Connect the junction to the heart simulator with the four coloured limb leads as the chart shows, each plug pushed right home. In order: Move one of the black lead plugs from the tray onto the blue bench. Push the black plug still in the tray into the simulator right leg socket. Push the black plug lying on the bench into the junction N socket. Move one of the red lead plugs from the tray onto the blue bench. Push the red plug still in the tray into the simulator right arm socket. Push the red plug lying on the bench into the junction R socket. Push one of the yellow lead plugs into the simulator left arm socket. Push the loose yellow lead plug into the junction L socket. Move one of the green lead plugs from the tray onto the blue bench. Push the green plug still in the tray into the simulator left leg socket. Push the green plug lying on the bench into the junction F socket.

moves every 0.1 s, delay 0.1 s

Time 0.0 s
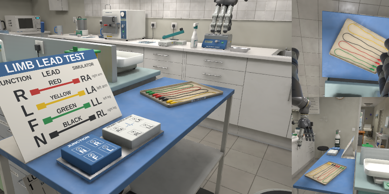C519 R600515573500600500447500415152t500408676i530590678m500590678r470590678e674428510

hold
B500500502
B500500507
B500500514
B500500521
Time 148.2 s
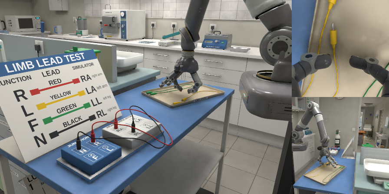C519 R549590539499600501422499563036t500470658i530625657m500529661r470622659e567442482

R500489499500493500500t500486514m500513513
R500492498500485500500r500505496
R500493498500477499500
R500495498500469499500t500498502r500503497
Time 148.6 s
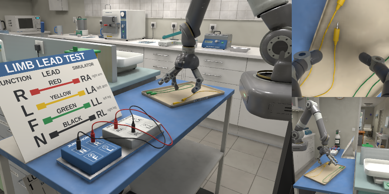C519 R549585538499600501413499548070t500453674i530625657m500546676r470624658e570439479

R500497498500463499500t500501499
R501497498500461498500t500501499
R500498498500461498500
R500499497500461499500
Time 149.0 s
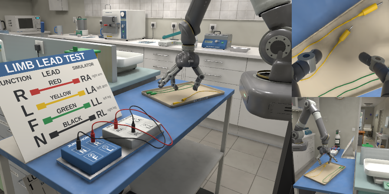C519 R550584537501600501400501494070t500453674i530625657m500546676r470625656e575437480

R500499498500460499500
R500499498500461499500
R500500497500463499500
R500500498500467499500
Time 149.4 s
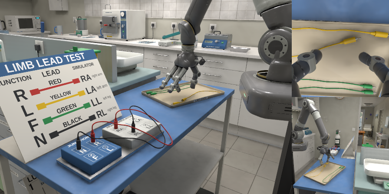C519 R550583536502600502422503437070t500453674i530625657m500546676r470625656e579437482

R501499499500473499500
R500499499500481500500
R500500499500489500500
R500500500500495500500
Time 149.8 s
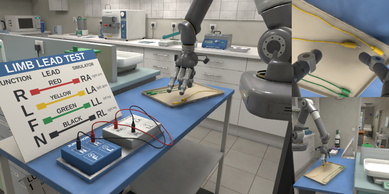C519 R550583536502600503450503413070t500453674i530625657m500546676r470625656e582436483

hold
R500500500
hold
R500501500
R500506500
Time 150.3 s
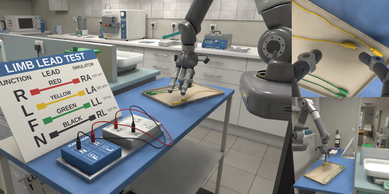C519 R550583536502600503453503412070t500453674i530625657m500546676r470625656e582436483

R500512500
R500515500
R499514500
R500513499
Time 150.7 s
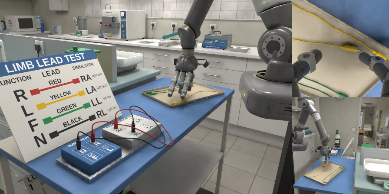C519 R550588536502600502452503412070t500453674i530625657m500546676r470625656e580438486

R500511501
R503506505
R506501511
R509500515
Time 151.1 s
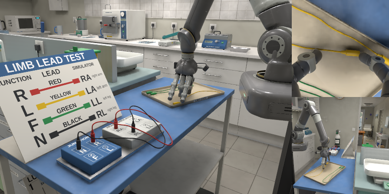C519 R550592537502600503453503412070t500453674i530625657m500546676r470625656e578440489

R509500516
R509500517
R510500518
R510500517
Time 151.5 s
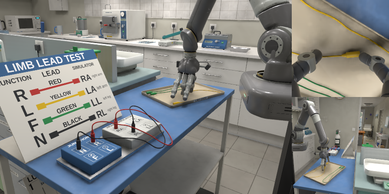C519 R554592544502600502453503412070t500453674i530625657m500546676r470625656e580442493

R509500517
R508500515
R507499512
R504496506
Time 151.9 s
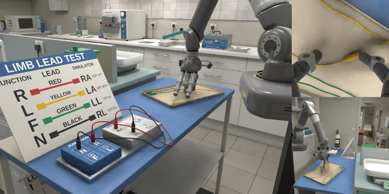C519 R558592552502600502453503412070t500453674i530625657m500546676r470625656e583443497

R500492501
R499490499
R499491498
hold
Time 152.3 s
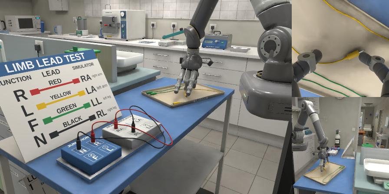C519 R559589552502600503453503412070t500453674i530625657m500546676r470625656e584442496

hold
R500500500
hold
Rt500503495m500495494
R499500500500502500500t500508490m500487484
R499500499500505500500t500511484m500488485
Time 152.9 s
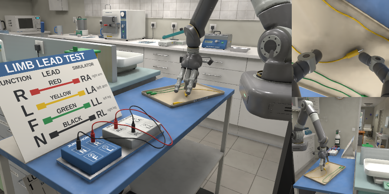C519 R559588552502600503453503412068t500454674i530625657m500544675r470625656e584441495

R498501499500507500500t500510488m500490491
R498501498500510500500t500507492m500491497
R498502498500513501500t500504497m500494499e492501497
R497502498500515501500t500503500m500494500
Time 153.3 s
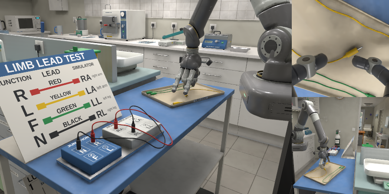C519 R558588552502600503445503416042t500465659i530625657m500531661r470625656e583442494

R496502497499518501500t500504502m500495500
R496502497499521501500t500506501
R495503497500523501500t500504500i500499501m500498499r500499501
R495503496500523501500t500506498i500495504m500493496r500494505
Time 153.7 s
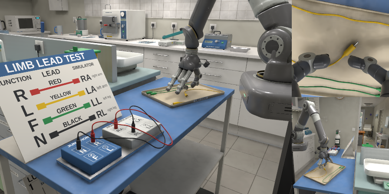C519 R556589550501600501422501437028t500471658i530625657m500523660r470625656e579442493

R495503496499523501500t500503500i500500499m500499500r500500501
R496502496499522501500t500502499i500499501m500495499r500498501
R496502497499519500500t500501501i500503497m500503502r500503498
R497502497500516500500i500502499
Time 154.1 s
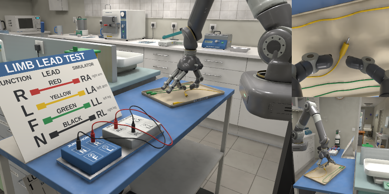C519 R554591549500600500405500468021t500475657i530623658m500519659r470622659e576443492

R496502498500513501500
R498501499500511501500
R499500499500508500500
R499500498500505500500
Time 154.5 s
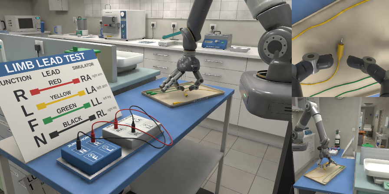C519 R553591548499600500401499489022t500476658i530625657m500522660r470625657e573444491

R499500499
hold
hold
hold
R500506500
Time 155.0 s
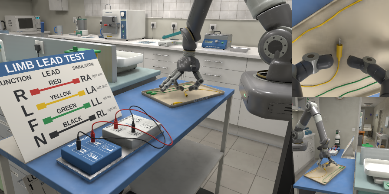C519 R552591548499600500400499494022t500476658i530625657m500522660r470625657e573444491

R501512500
R501516500
R500515500
R500512499
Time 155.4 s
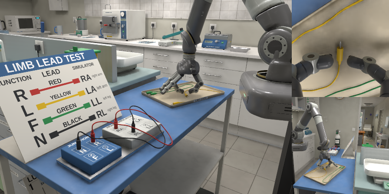C519 R553596548499600500400499494022t500476658i530625657m500522660r470625657e572446494

R500508499
R500504500
hold
R500502500
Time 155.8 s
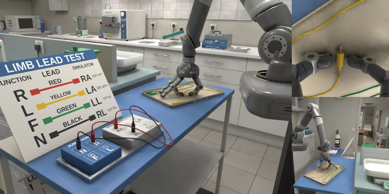C519 R553599547499600500400499494022t500476657i530625657m500522660r470625657e570448496

hold
hold
Rt500505501m500495501
hold
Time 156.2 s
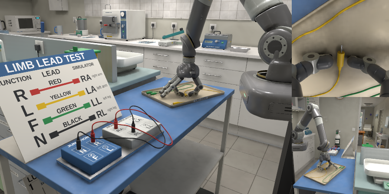C519 R553599548499600500400499494022t500476657i530625657m500522660r470625657e571448496

hold
Rt500503500m500495500
Rt500503500m500495500
Rm500495500
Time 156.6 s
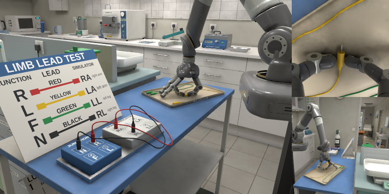C519 R553599548499600500400499494012t500481657i530625657m500516660r470625657e571448496

Rt500503500m500500501
Rt500499500i500499501m500498499r500499501
Rt500501499i500497503m500496498r500497503
Rt500502498i500492507m500493496r500492507
Ri500491508r500491507
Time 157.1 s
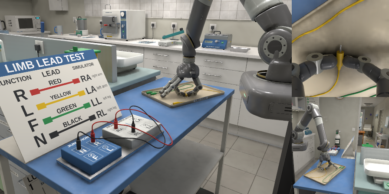C519 R553599548499600500400499494008t500483657i530624657m500514660r470624657e571448496

Rt500504499i500491507r500491507
Ri500491507m500494498r500492506
Rr500492506
Ri500492506r500492506
